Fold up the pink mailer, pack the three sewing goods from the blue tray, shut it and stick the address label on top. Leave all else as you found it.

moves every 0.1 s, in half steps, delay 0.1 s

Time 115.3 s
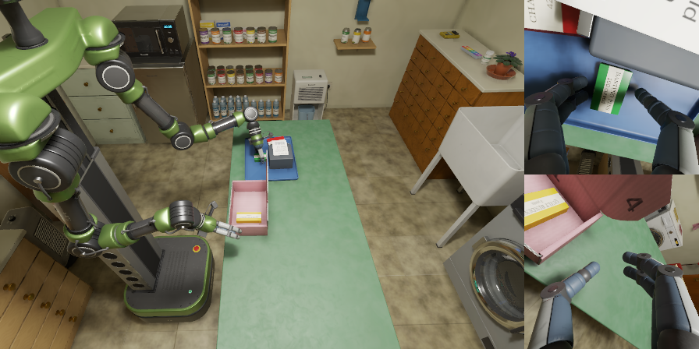C548 R471725378582557499550429450032t500475645i512524647m488524646e351704361 L495752509514599503525500403066t500542645i512459646m488459646e404699489

hold
hold
Lt500492500i500508500m500509500
Lt500488500i500512500m500512500
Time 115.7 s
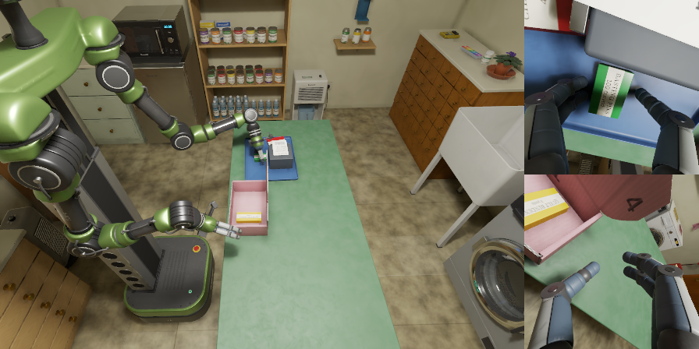C548 R471725378582557499550429450032t500475645i512524647m488524646e351704361 L495753509514599504525500403061t500539645i512462646m488461646e404699489

Lt500488500i500512500m500512500
Lt500488500i500512500m500512500
Lt500499500i500501500m500501500
Lt500496499i500502500m500504500
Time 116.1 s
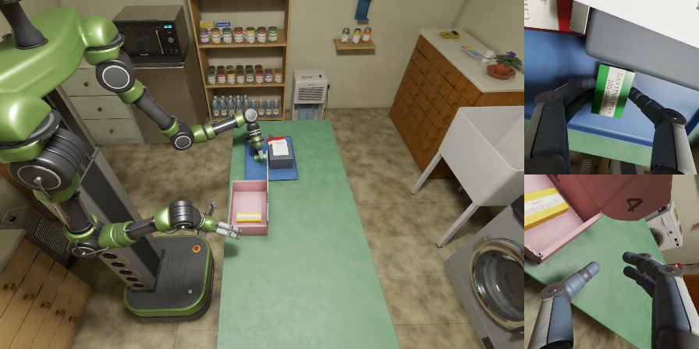C548 R471725378582557499550429450032t500475645i512524647m488524646e351704361 L495753509514599504525500403043t500530646i512472647m488469647e404699489

Lt500491497i500505498m500507498
Lt500488497i500508498m500509498
L497486499m500510498
L497464499t500489497i500508498m500511498
